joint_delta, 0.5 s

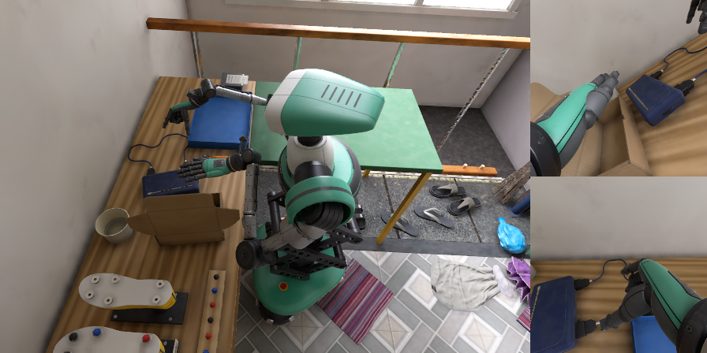R joints 11 52 13 117 57 -69 54, 530 -331 155, 25 54 -81, 90 -44 -1, 70, tips 15 -11 123, 15 105 124, 6 43 74, -10 40 66, -21 39 59. L joints 47 8 -70 128 -19 -110 61, 404 -69 143, 40 -2 -92, -92 3 -40, 29, tips 56 -104 74, 27 -144 97, 4 -152 104, -17 -145 98, -40 -123 85. Torso joints 220. Base. Camera 282 667 1094, -9 -61 -79, -99 10 3

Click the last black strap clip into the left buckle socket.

R512499507517460474580501t500499500i500500501m500500500r500500500l500500500 L514520529528506495477501t501500500i500500500m500499498r500501500l500500500 B500500500
